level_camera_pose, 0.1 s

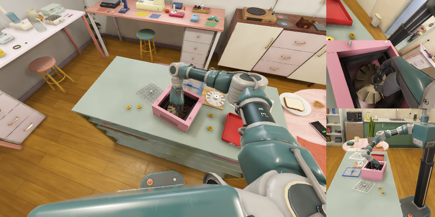R 90 602 386, -1 100 1, 3 1 -100, 27, tips 14 21 125, 23 64 125, 6 62 125, -10 42 56, -22 42 51. Base. Head -5 58. Camera 667, 0 85 53, 100 0 0
R523650346499600501503501400027t500500500i500500500m500500500r500500500l500500500 B500500500 E500500

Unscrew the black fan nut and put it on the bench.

R523650347499600501458500409033t501497499i500503500m500503500 E501499
